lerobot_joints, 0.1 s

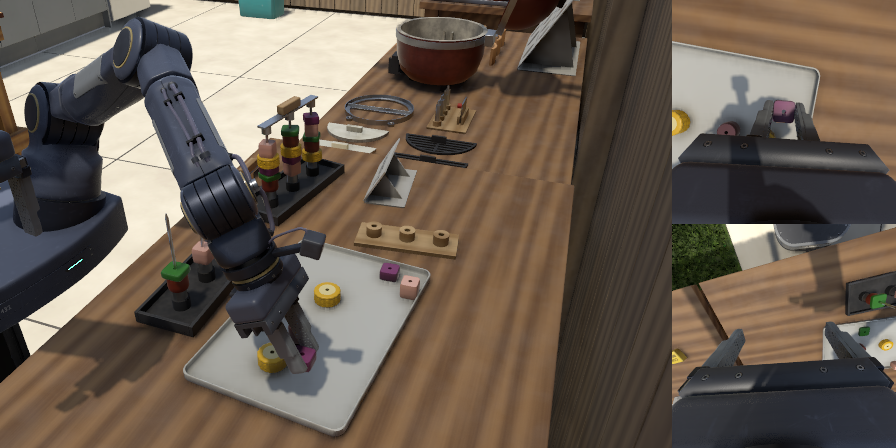R joints -10 11 7 90 -21 85 20, 422 -202 252, 0 0 -100, 0 100 0, 110. L joints -19 66 11 51 -50 58 -127, 693 -10 66, 42 6 -91, 15 -99 0, 29. Torso joints 458. Base. Camera 1011 -494 627, -41 74 -54, 88 48 0
{"right_j1.pos": -9.7, "right_j2.pos": 11.4, "right_j3.pos": 6.8, "right_j4.pos": 90.0, "right_j5.pos": -20.6, "right_j6.pos": 84.9, "right_j7.pos": 19.5, "right_grip.pos": 100, "left_j1.pos": -19.3, "left_j2.pos": 66.2, "left_j3.pos": 11.5, "left_j4.pos": 50.8, "left_j5.pos": -50.3, "left_j6.pos": 57.7, "left_j7.pos": -127.4, "left_grip.pos": 26, "t1.pos": 457.9, "forward.pos": 0.0, "left.pos": 0.0, "turn_left.pos": 0.0}

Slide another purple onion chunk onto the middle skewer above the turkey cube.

{"right_j1.pos": -9.8, "right_j2.pos": 11.4, "right_j3.pos": 6.9, "right_j4.pos": 90.0, "right_j5.pos": -20.6, "right_j6.pos": 84.9, "right_j7.pos": 19.5, "right_grip.pos": 100, "left_j1.pos": -19.2, "left_j2.pos": 54.6, "left_j3.pos": 11.0, "left_j4.pos": 66.7, "left_j5.pos": -50.5, "left_j6.pos": 55.5, "left_j7.pos": -122.7, "left_grip.pos": 24, "t1.pos": 457.8, "forward.pos": -0.2, "left.pos": 0.0, "turn_left.pos": 0.0}
